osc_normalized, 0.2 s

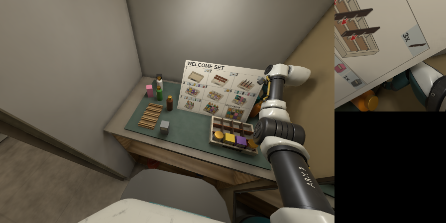R 704 -434 119, 3 -20 -98, 99 12 0, 56, tips 15 11 125, 24 82 126, 6 82 125, -10 40 66, -22 39 59. Base. Camera 96 11 594, 61 13 -78, 20 -98 -1

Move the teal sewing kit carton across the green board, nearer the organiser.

[-0.009, 0.002, -0.030, 0.000, 0.000, 0.000, -0.16, 0.000, 0.000, 0.000, 0.000, 0.000, 0.000, 0.000, 0.000, 0.000, 0.000, 0.000, 0.000, 0.000, 0.000, 0.000, 0.000, 0.000, 0.000]
